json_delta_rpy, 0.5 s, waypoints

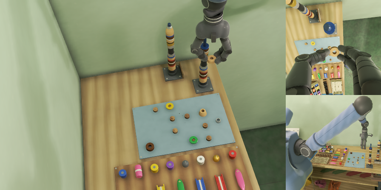R 505 -662 253, 0 0 -100, -100 8 0, 21, tips 0 -21 175, 15 22 177, -15 23 177. Base. Camera 696 201 1220, 5 -60 -80, -99 6 -11

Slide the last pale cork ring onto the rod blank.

{"arm": {"position": {"x": 6.4, "y": -37.4, "z": 67.7}, "rotation": {"roll": 0.0, "pitch": 0.3, "yaw": -21.3}, "grip": 0.04, "thumb": {"thumb_x": 0.0, "thumb_y": 10.8, "thumb_z": -3.9}, "index": {"index_x": 0.0, "index_y": -8.7, "index_z": -2.6}, "middle": {"middle_x": 0.0, "middle_y": -10.0, "middle_z": -3.0}}, "base": {"forward": -0.1, "left": -0.1, "turn_left": 0.0}}
